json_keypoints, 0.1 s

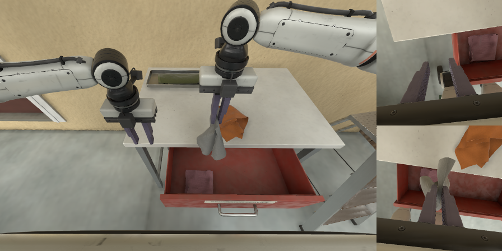R 446 -89 978, -2 2 -100, -1 -100 -2, 11. L 409 152 912, -1 0 -100, 0 -100 0, 41. Base. Head 0 52. Camera 145 0 1328, 62 0 -79, 0 -100 0
{"right": {"points": [449.0, -91.1, 1098.2, 446.4, -73.9, 978.5, 446.1, -104.4, 978.0]}, "left": {"points": [409.9, 152.3, 1032.4, 409.2, 121.4, 912.5, 409.4, 182.1, 912.2]}, "base": [0.0, 0.0, 0.000], "head": [0.002, 0.907]}

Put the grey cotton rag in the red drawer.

{"right": {"points": [428.0, -99.5, 1096.8, 424.5, -85.2, 977.0, 424.2, -111.0, 976.7]}, "base": [-0.1, 0.0, 0.000], "head": [0.002, 0.908]}
